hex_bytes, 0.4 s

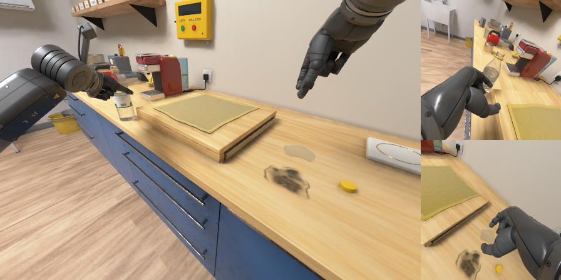R 197 77 347, -14 98 10, 36 -4 93, 28, tips 15 16 125, 16 75 126, 6 44 74, -10 40 66, -21 39 60. L -298 147 555, 45 54 71, 85 1 -53, 27, tips 15 -17 124, 16 -75 125, 6 -43 75, -10 -40 66, -21 -39 60. Head -4 16. Camera 297, 1 53 85, 100 -2 0

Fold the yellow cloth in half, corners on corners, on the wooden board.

C1089CAEC75E91AAD9C137FF8208017F47FB8007FD80580F80280B8007FB80180D90F91F9AC780726850BC77FF7DE8027F47FC801800800800800800800800800800800800
